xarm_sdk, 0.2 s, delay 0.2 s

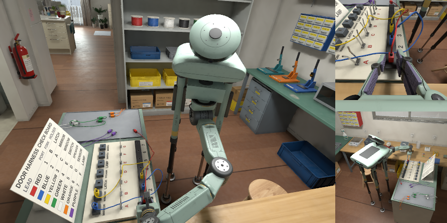R 662 -220 64, -77 -27 -57, -34 94 1, 27. Base. Camera 1156 -108 861, -84 -8 -54, -13 99 7
arm.set_servo_cartesian([661.9, -219.7, 63.7, 178.9, -54.9, -159.0])
arm.set_gripper_position(193)
base.move(0.0, 0.0, 0.0)

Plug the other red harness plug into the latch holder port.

arm.set_servo_cartesian([668.3, -217.1, 76.1, 178.9, -54.9, -159.0])
base.move(-0.1, 0.0, 0.0)
